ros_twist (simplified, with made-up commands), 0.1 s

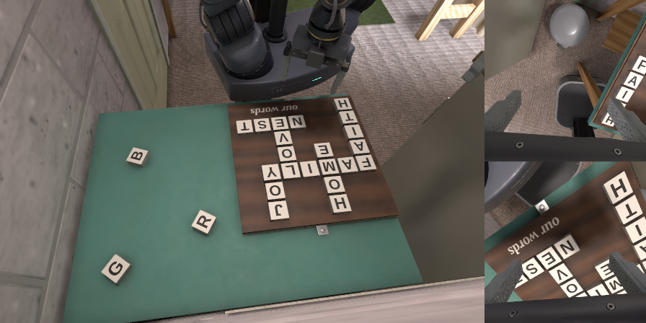R 323 -99 155, 0 0 -100, 69 73 0, 110. L 500 200 245, 0 0 -100, 0 -100 0, 110. Base. Camera 697 -434 615, -44 20 -88, 38 92 1

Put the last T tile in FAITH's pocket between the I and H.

right_twist: {linear: {x: -0.023, y: -0.041, z: 0.036}, angular: {x: -0.01, y: 0.03, z: -0.14}}
right_gripper: {position: 0.110}
left_twist: {linear: {x: 0.000, y: 0.000, z: 0.000}, angular: {x: 0.00, y: 0.00, z: 0.00}}
left_gripper: {position: 0.110}
cmd_vel: {linear: {x: 0.000, y: 0.000}, angular: {z: 0.00}}
